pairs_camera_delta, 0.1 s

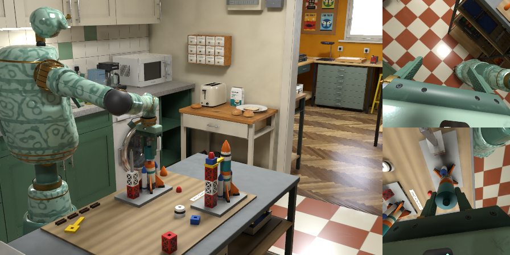R -178 103 1726, 0 96 27, -81 -16 56, 42. L -609 -136 2278, 50 84 20, -8 27 -96, 110. Base. Camera 759, 0 -96 -27

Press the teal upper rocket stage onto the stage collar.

R: position x=+0 y=+9 z=+3 rotation rx=+0.1 ry=+0.0 rz=+0.0 grip=-10 | L: position x=+0 y=+0 z=+0 | base forward=+0 left=+0 turn_left=+0.0
